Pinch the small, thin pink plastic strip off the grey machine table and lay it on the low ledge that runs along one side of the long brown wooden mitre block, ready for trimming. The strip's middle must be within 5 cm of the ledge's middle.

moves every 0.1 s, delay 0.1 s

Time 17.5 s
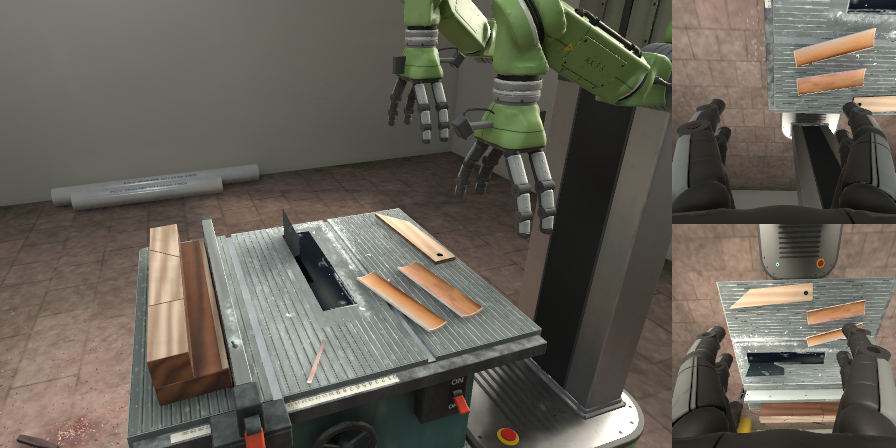C525 R538558482500600500533500406126t518426647i518574647m482574647r482426647e589523532 L557569408500600500467500594126t518574647i518426647m482426647r482574647e625529436

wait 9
R499500498500499500500
R494501489500496500500t500506500i500494500m500494500r500506500
R488502478500492500500t500512500i500489500m500489500r500511500 L500500501
R482503466500488500500t500511500i500489500m500489500r500511500 L500500502
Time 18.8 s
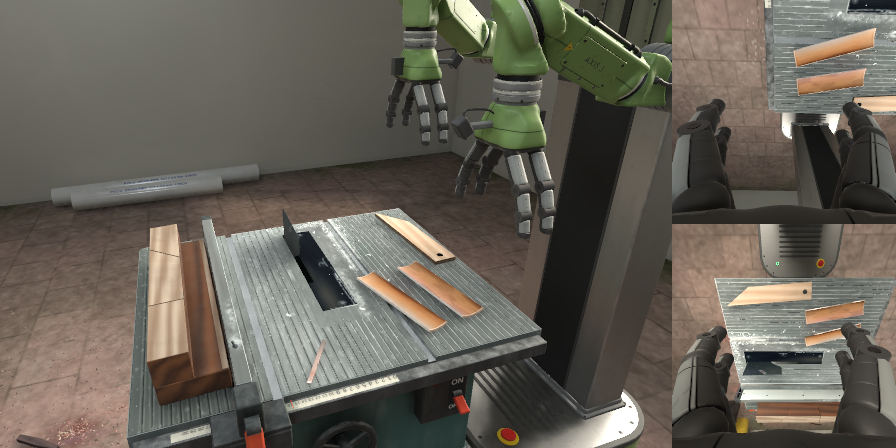C525 R536558480500600500536500407124t518430647i518570647m482570647r482430647e588523531 L557569409500600500467500594126t518574647i518426647m482426647r482574647e625529436

R478505458500485500500t500509499i500490499m500490499r500511499 L500500502
R475506454499484501500t500506500i500489500m500489500r500511500 L499500502
R475506453499484501500t500505500i500489500m500489500r500511500 L499499503
R475507454499484501500t500506500i500488500m500488500r500512500 L499499504
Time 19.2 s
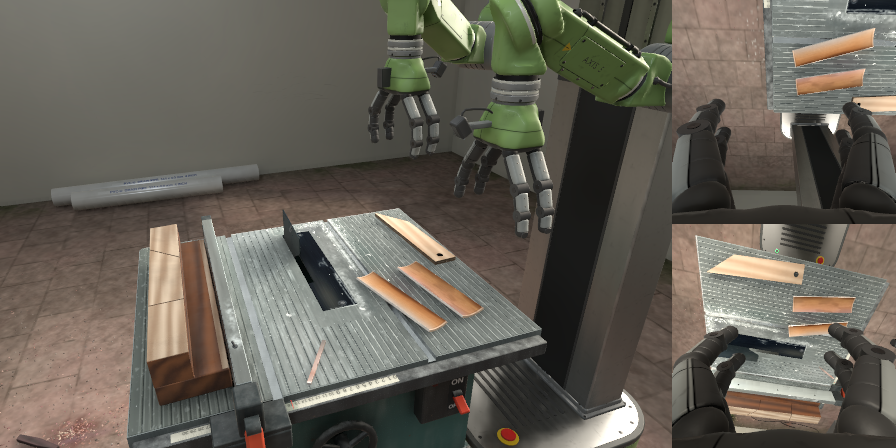C525 R528560465501600501552501415101t518441647i518558647m482558647r482443647e576523518 L557569409500600500467500594126t518574647i518426647m482426647r482574647e625529436

R475507454499483500500t500507500i500489498m500489498r500511498e472499463 L499500505
R475508454499483500500t500508500i500489494m500489494r500511494e473495464 L499500505
R476509454498483501500t500508500i500488488m500488488r500512487 L500499505
R476510454498483501500t500508498i500487486m500487486r500512486 L500499505
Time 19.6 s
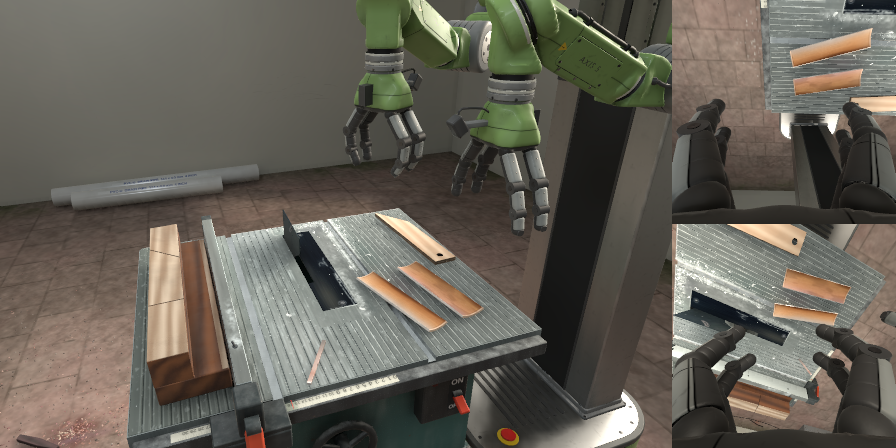C525 R518563446501600502571500429078t518449647i518543645m482543645r482457645e564522503 L556569411500600500467500594126t518574647i518426647m482426647r482574647e625529436

R476510455498483501500t500509495i500489490m500489490r500511490 L499500505
R475511455499484501500t500509491i500490495m500490495r500511495 L499500504
R476513456499484501500t500510487i500490498m500490498r500510498 L500500503
R477514456498484501500t500511488i500489499m500489499r500511499 L500499503
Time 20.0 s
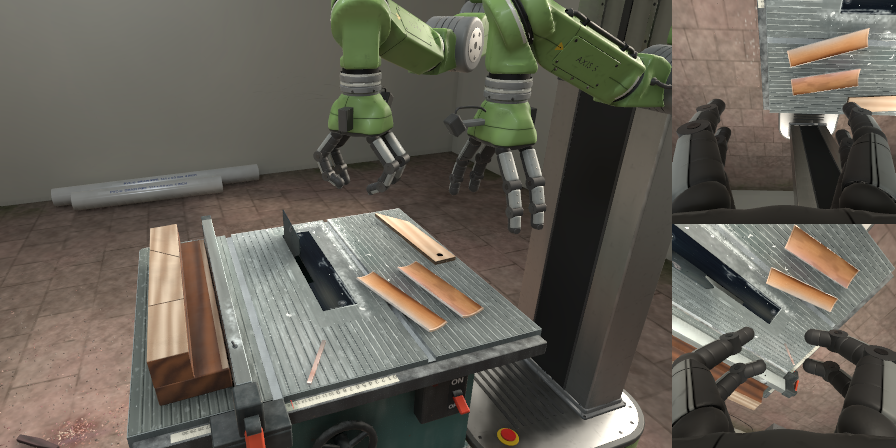C525 R507569425501600502587500450049t518462640i518527631m482527631r482473631e553520487 L556569412500600500467500594126t518574647i518426647m482426647r482574647e625530435

R477515457498484501500t500509493i500494500m500494500r500505500
R478516460498485501500t500508497i500495500m500495500r500505500 L501499502
R481516465498486501500t500507500 L501500502
R485514474498489501500t500506500r500502500
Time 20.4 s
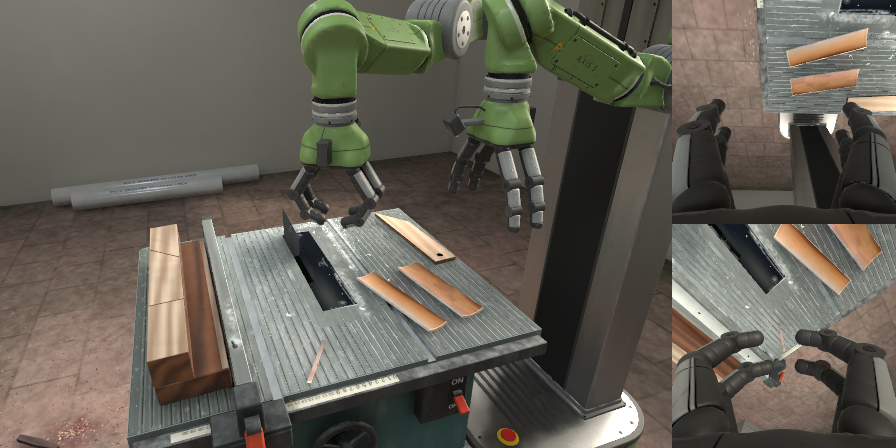C525 R498576408501600502595499470029t518474631i518519631m482519631r482481630e543512471 L556569413500600500467500594126t518574647i518426647m482426647r482574647e625530435

R490510482498492501500t500505500
R495506491t500505500
Rt500502499i500497499m500497499r500503499
Rt500504498i500492497m500492497r500508497
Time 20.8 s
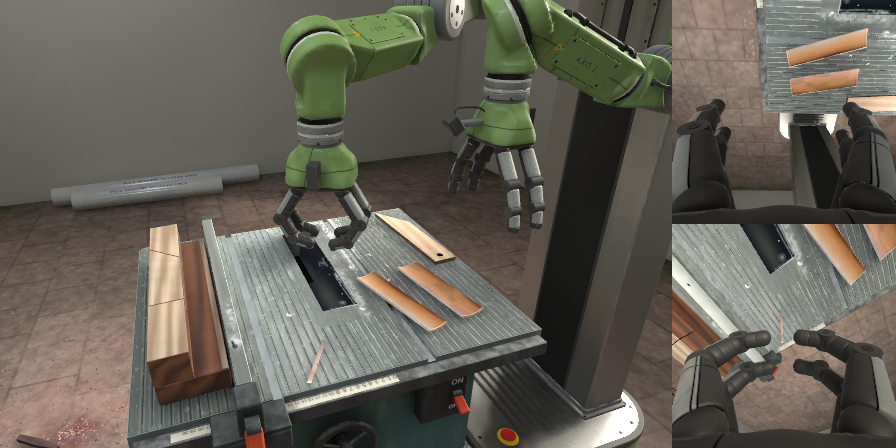C525 R494579401501600501598499479021t518481631i518517631m482517631r482482630e538504463 L556569413500600500467500594126t518574647i518426647m482426647r482574647e626530435

Rt500502500i500501500m500501500r500499500
R500499501t500501501i500503501m500503501r500497501
hold
Rr500498501 L501499501
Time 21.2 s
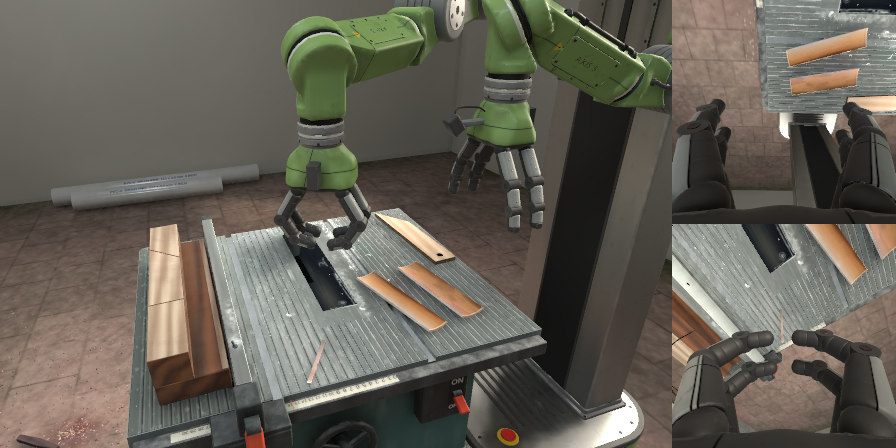C525 R494579401500600500598500479018t518483630i518517630m482517630r482483630e538505463 L556569413500600500467500594126t518574647i518426647m482426647r482574647e626530435

L501499502
hold
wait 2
R501501501 L501500501
R501505501e500506500 L501505501e499506500
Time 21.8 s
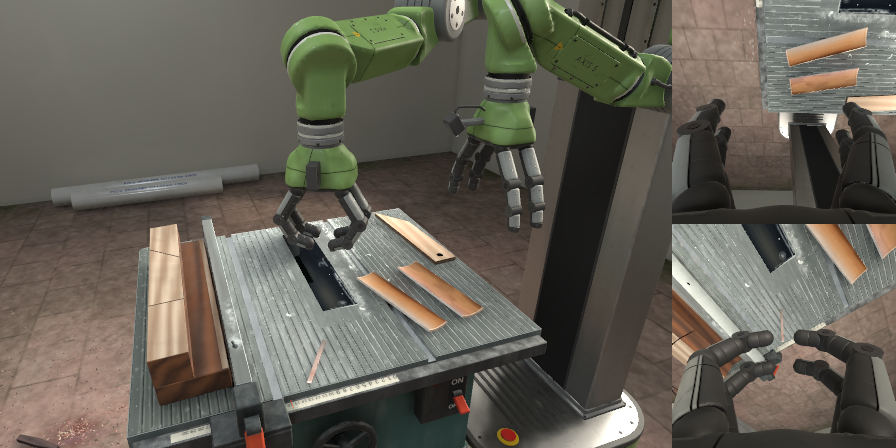C525 R494579401500600500598500479019t518482631i518518631m482518631r482482631e538505463 L556569413500600500467500594126t518574647i518426647m482426647r482574647e626530435

R501511502e500513500 L500511501e499512500
R501518502e500519500 L500518501e499519500
R500522501e499521499 L500523501e499523500
R501528501e499523499 L501528501e500527500
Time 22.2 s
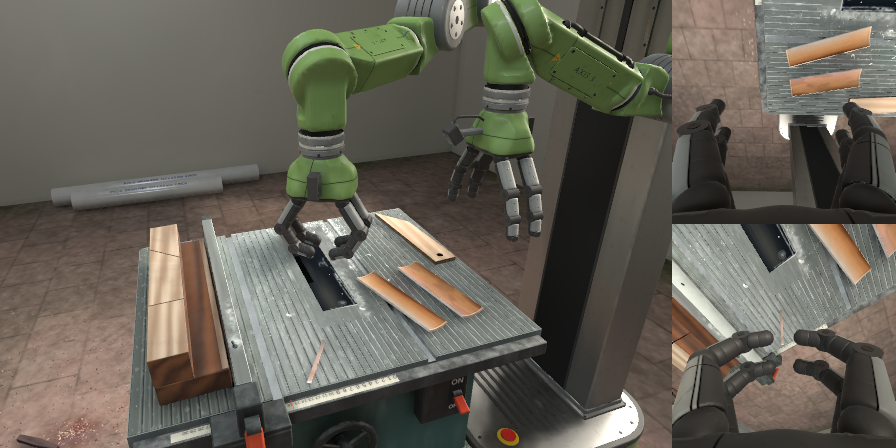C525 R494584401500600500598500479019t518482631i518518631m482518631r482482631e538509463 L556573413500600500467500594126t518574647i518426647m482426647r482574647e626534435

R501527501e500523499 L501527501e500527500
R501525501e500524500 L500525501e500526500
R500522501e500524500 L500523501e499524500
R500522502e500524500 L501523501e499524500
